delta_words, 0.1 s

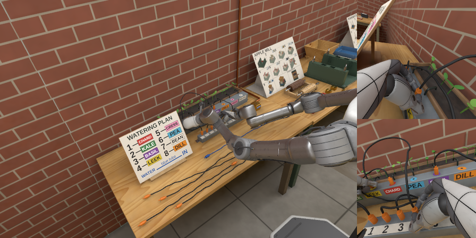R 137 954 1167, -71 66 -23, -30 2 95, 2, tips 18 38 122, 19 63 124, 7 49 68, -11 47 60. L -78 912 1169, -31 63 71, 91 -2 41, 2, tips 17 -37 123, 19 -61 124, 7 -49 68, -11 -47 60. Base. Camera 1003, -7 60 80, 99 12 0

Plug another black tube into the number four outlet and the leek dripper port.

R down 13 away 1 tipaway 0 close 2t502521491i504479488m500500500r500499499 L down 14 tipaway 0 close 2t503475489i505522486m500500500r500500500 B500500500
